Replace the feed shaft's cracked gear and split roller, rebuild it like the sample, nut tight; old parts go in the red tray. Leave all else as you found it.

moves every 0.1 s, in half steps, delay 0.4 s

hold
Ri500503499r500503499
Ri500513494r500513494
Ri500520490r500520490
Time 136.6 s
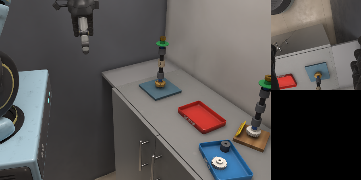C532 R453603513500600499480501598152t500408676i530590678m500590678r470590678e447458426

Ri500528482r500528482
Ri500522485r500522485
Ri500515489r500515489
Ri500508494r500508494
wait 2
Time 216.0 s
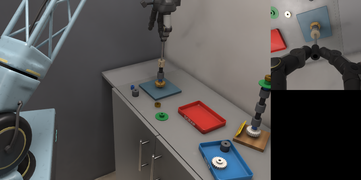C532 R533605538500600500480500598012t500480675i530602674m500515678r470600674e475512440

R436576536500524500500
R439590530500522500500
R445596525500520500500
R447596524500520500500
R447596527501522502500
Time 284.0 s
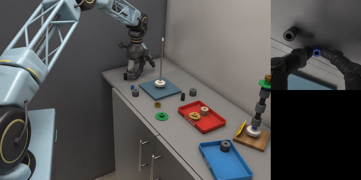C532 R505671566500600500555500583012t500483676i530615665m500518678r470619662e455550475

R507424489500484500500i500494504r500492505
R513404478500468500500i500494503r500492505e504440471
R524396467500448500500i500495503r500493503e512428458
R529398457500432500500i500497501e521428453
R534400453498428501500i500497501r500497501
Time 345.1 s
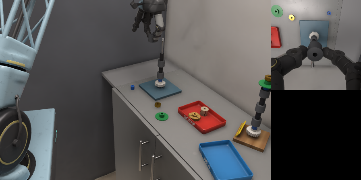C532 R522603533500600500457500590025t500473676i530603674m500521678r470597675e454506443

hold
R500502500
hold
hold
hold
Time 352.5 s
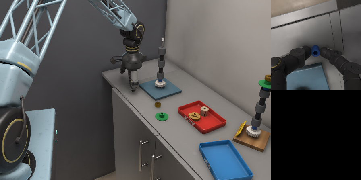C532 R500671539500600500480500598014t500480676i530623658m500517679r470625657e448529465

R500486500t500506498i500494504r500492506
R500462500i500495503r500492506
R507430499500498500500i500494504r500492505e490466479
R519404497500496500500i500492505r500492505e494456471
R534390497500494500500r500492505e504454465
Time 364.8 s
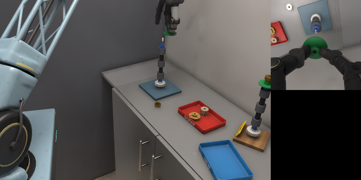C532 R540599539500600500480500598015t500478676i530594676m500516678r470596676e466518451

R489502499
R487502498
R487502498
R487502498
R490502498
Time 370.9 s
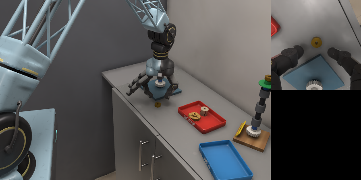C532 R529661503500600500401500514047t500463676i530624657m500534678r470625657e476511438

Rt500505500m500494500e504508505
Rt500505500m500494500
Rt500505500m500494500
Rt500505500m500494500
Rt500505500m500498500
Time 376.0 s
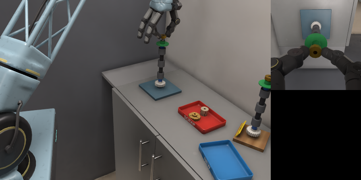C532 R533606538500600500410500456021t500475676i530595676m500520678r470595676e475512440

R500498500
hold
hold
hold
R500498500500516500500
R500500500500534500500
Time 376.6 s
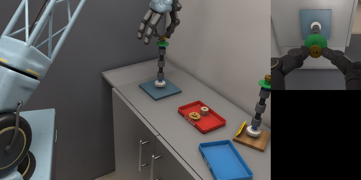C532 R533606537500600500410500456021t500476676i530595676m500520678r470595676e475512440

R500500500500560500500
R500500500501580502500
R500500500501590502500
R500500500500592500500e473500515
R500500500500592500500
R500500500500592500500
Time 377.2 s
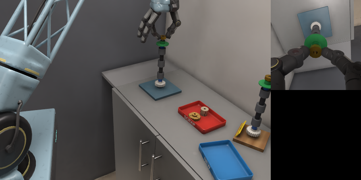C532 R533606537500600500401500484021t500476676i530595676m500520678r470595676e474512441

R502500499500592500500
R502500499500592500500
R502500499500592500500e475506516
R502500499500592500500
R502500499500592500500
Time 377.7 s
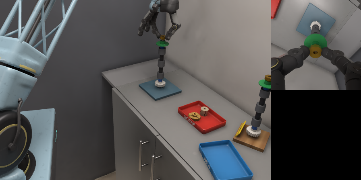C532 R533606538500600500415500553021t500476676i530595676m500520678r470595676e468512444

R500500497501592502500
R500500497501592502500e476506518
R500500497500592500500
R499500498500592500500
R500500497500592500500
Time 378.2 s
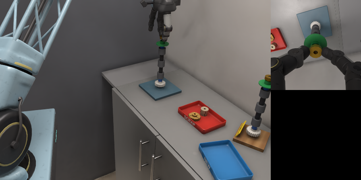C532 R533607538500600500487500599021t500476676i530595676m500520678r470595676e463514448

R500500497501592502500
R500500497498592501500e479514518
R500500497498592501500
R499500498500592500500
R500500497501592502500
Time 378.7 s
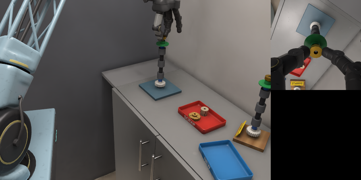C532 R533607538500600500562499578021t500476676i530595676m500521678r470595676e457515452

R500500497501592502500e479516518
R499500498500592500500
R499500498500592500500
R499500498500592500500
R499500498501592502500
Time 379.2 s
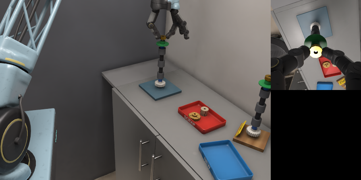C532 R533607538500600500598500518021t500477676i530595676m500521678r470595676e453518456

R499500498500590500500e481520521
R499502498500590503500
R499502498500592500500
R499500498500592500500
R499500498500592500500e484522519
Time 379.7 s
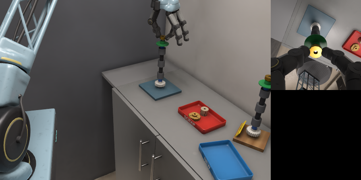C532 R533607538500600500576500435021t500476676i530595676m500521678r470595676e448522460

R500502500501592502500
R499502498501592502500
R500500500501586502500
R500500500500556500500
hold
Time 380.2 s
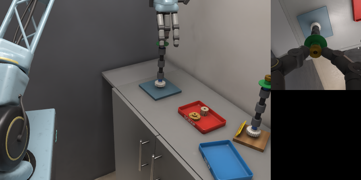C532 R533607537500600500507500400021t500476676i530595676m500520678r470595676e444527465

R500502500500504500500
hold
R500500500
hold
R500500500500498500500t500503499m500494498
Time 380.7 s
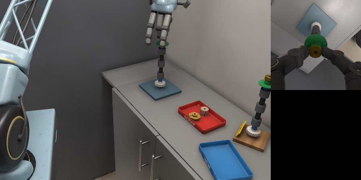C532 R533607537500600500459500409021t500476676i530595676m500520678r470595676e441530467

Rt500499500m500499500
R500502500500492500500m500501500e498504504
R500502500500482500500t500499500
R500502500500462500500t500499500m500501500
R500500500500434500500t500498500i500502499m500501500r500502499
R500498497499414498500t500495500i500504498m500505500r500504498
R500498500499406498500t500493500i500516491m500508499r500516492e512482487
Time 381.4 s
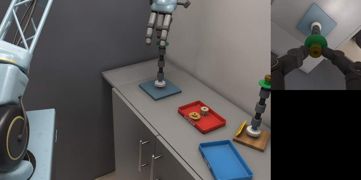C532 R533607537500600500461500408023t500475676i530595676m500521679r470595676e441530467

R500498500500406500500t500495500i500519489r500520489
R500500500500404500500t500498500i500519488m500503500r500516490
R502500499500404500500i500515489r500514489e514482483
R500498497500406500500t500501500i500511491m500499500r500510492
R499500498500406500500r500508494
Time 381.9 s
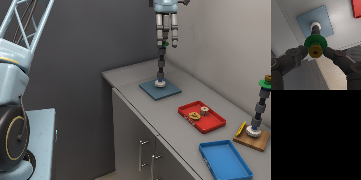C532 R533607537500600499517499401032t500471676i530599674m500526678r470600673e444527465

R500500500500406500500r500505497
R502498499502406499500i500502498e515484484
R499500498500406500500
R499500498500406500500
R502498499500404500500r500501499
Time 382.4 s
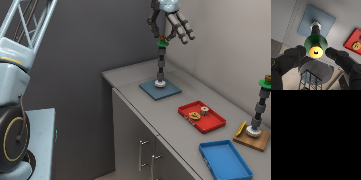C532 R533607538500600499584500446037t500469676i530622659m500529678r470623658e448522461

R502500499502404499500
R500500500499406498500e515488484
R499500498499406498500
R500500500500406500500
R502500499500406500500e520490483
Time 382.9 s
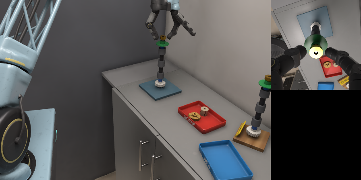C532 R533607538500600500597500525037t500469676i530624657m500529678r470624658e453518456

R502498499500406500500
R497498500500406500500
R500500500500406500500
R502500499500406500500e518494484
R500500500500404500500
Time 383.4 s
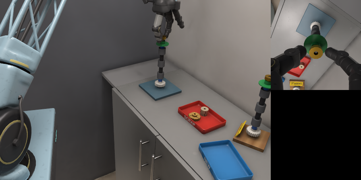C532 R533608537500600500547500588037t500469676i530624657m500529678r470623658e458515452

R500500500500404500500
R500500497500406500500
R500500497502406499500
R500500500502406499500e517496486
R500498500500406500500
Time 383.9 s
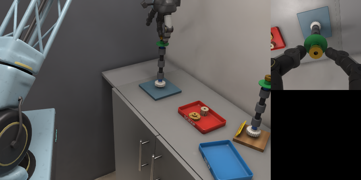C532 R533608538500600500467500594037t500469676i530624657m500529678r470623658e464514448

R500500500499406498500
R500500500499406498500
R500500497500406500500
R500500500500426500500
R500502500500460500500
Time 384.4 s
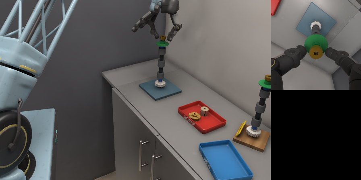C532 R533608537500600501412500547037t500469676i530624657m500529678r470623658e469513444

hold
hold
hold
R500498500500492500500t500502500m500499500
R500498500500484500500t500505500m500495500
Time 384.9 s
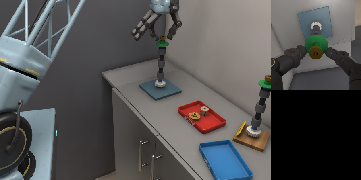C532 R533608537500600500403500474037t500469676i530624657m500529678r470623658e474512441

R502500499500480500500t500505500
R500500497500482500500t500505500m500495500
R500500497500486500500t500505500m500495500
R500498500500494500500t500505500m500495500
R500500500500508500500t500501500m500495500
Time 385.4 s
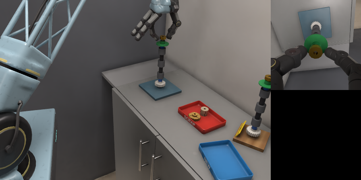C532 R533608538500600500405500467032t500471676i530624657m500527678r470623658e475512441

R500500500500526500500t500502499m500498499e488500508
R499500498500552500500t500504498i500498502m500494497r500499500
R500500500500576500500t500508497i500495504m500490496r500495504
R500500500500588500500i500493506r500492507
R500498500501590502500i500492506r500492506
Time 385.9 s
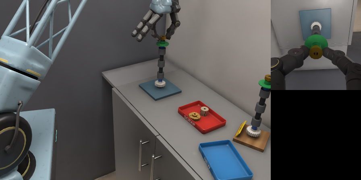C532 R533608537500600500407500464023t500475676i530624657m500522679r470623658e476513441

R500498500501590502500i500492506r500494504e473500515
R500498500500592500500i500492506r500495503
R500500500500590500500t500506498i500492505r500494504
R500500500500590500500i500492505r500492505
R499498498500590500500i500492505
